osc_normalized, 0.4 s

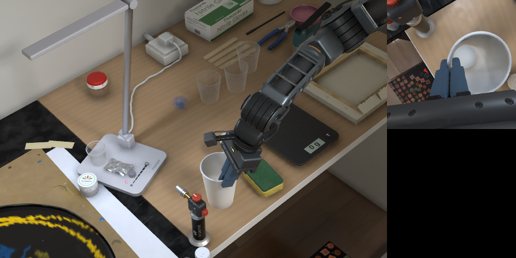R 523 602 120, 20 28 -94, 94 -33 11, 6. Camera -228 1278 1278, 56 -44 -70, -66 -75 -5

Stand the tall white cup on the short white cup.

[-0.002, -0.004, 0.252, -0.002, 0.002, -0.027, 0.89]
